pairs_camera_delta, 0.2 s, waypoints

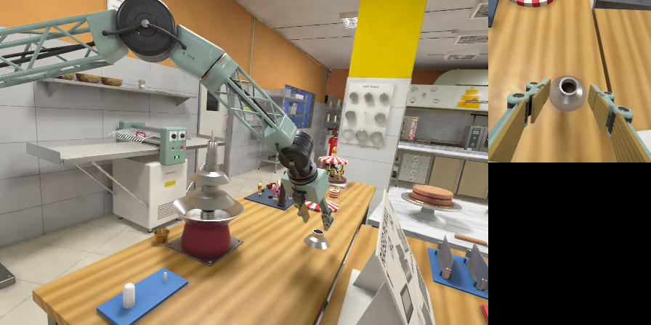R 260 208 954, 33 71 62, 75 20 -63, 71. Camera 1344, 9 -98 -20

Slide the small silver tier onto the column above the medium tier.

position x=+2 y=+3 z=+3 rotation rx=+0.1 ry=+0.2 rz=-0.3
